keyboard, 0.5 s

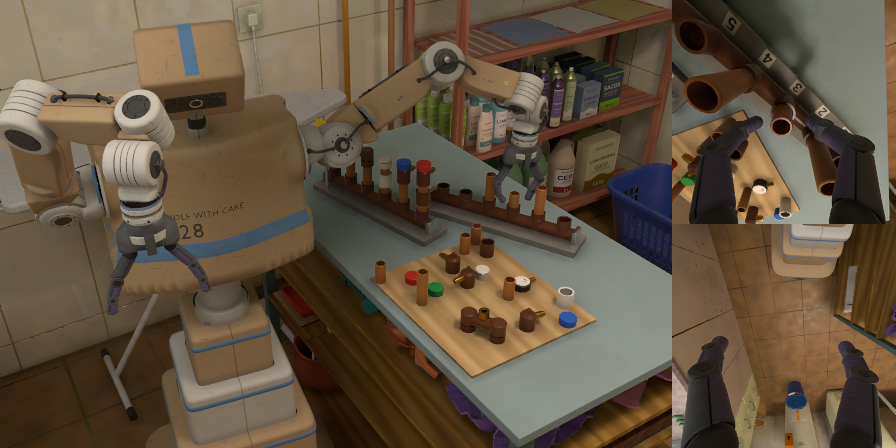R -305 710 932, 0 100 0, 94 0 35, 126, tips 0 -74 146, 0 74 147. L 412 929 1579, -4 100 0, 98 4 18, 49, tips 0 33 146, 0 -33 146. Base. Camera 1826, -2 53 85, 100 4 0

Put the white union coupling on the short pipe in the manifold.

L> d1 r57 s5
